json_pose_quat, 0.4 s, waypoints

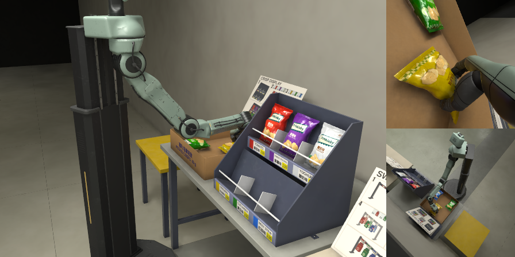R 257 668 789, 13 39 -91, -89 46 7, 71, tips 20 13 149, 30 102 150, 8 104 150, -13 49 74. Base. Camera 1146 -1014 1562, -56 76 -33, 81 59 -1
{"arm": {"position": [0.257, 0.668, 0.789], "rotation": [0.160, -0.501, 0.839, 0.137], "gripper": 0.071, "thumb": [0.020, 0.013, 0.149], "index": [0.030, 0.102, 0.150], "middle": [0.008, 0.104, 0.150], "ring": [-0.013, 0.049, 0.074]}, "base": [0.000, 0.000, 0.000]}

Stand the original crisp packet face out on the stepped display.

{"arm": {"position": [0.260, 0.647, 0.854], "rotation": [0.178, -0.503, 0.833, 0.148], "gripper": 0.070, "thumb": [0.020, 0.012, 0.148], "index": [0.030, 0.102, 0.151], "middle": [0.008, 0.102, 0.149]}}
